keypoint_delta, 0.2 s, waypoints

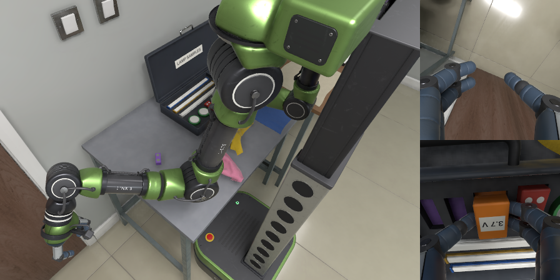R 95 915 1020, -13 99 8, -59 -2 -81, 34, tips 0 -24 144, 12 28 147, -12 27 147. L -332 801 267, 1 100 0, -32 0 -95, 37, tips 0 28 146, 12 -26 147, -12 -26 147. Base. Camera 1761, 4 77 63, 100 -5 0

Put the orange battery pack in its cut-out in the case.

R500500500492501488508501510t500501500i500498499m500498499 L500500500499500496502500504t500501500i500501500m500501500 B500500500
